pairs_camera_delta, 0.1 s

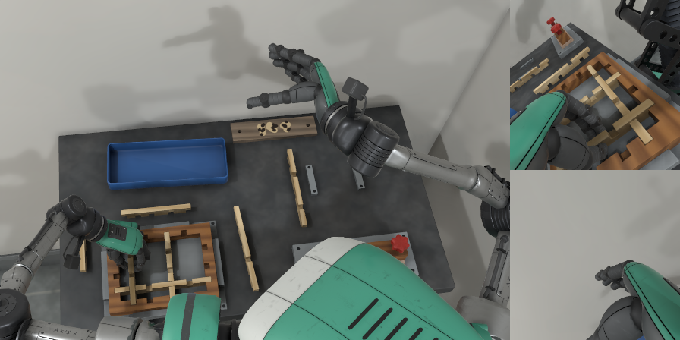R 17 -150 1068, -94 -15 31, 31 -78 55, 96, tips 15 -12 123, 21 106 124, 4 106 125, -13 107 122, -28 104 102. L -277 213 1505, 0 60 80, -100 2 -2, 8, tips 15 -34 125, 23 -58 126, 7 -56 126, -10 -43 56, -22 -42 51. Base. Camera 1459, 6 -49 -87

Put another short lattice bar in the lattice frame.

R: position x=+0 y=+0 z=+0 thumb thumb_x=+0 thumb_y=+0 thumb_z=+0 | L: position x=+0 y=+0 z=+1 rotation rx=+0.1 ry=+0.0 rz=+0.0 grip=-8 thumb thumb_x=-1 thumb_y=-7 thumb_z=-2 index index_x=+0 index_y=+3 index_z=-1 middle middle_x=-1 middle_y=+6 middle_z=-3 ring ring_x=+0 ring_y=+1 ring_z=+0 little little_x=+0 little_y=+0 little_z=+0 | base forward=+0 left=+0 turn_left=+0.0
